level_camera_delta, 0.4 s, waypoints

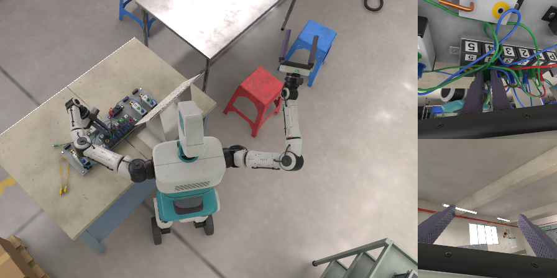R 525 1133 1066, 11 -63 77, 97 23 6, 128. L -401 1901 935, 63 75 -22, 33 0 94, 14. Base. Camera 1995, 9 90 43, 99 -10 0

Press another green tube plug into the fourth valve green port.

R500500500 L500506500498500501486 B500500500
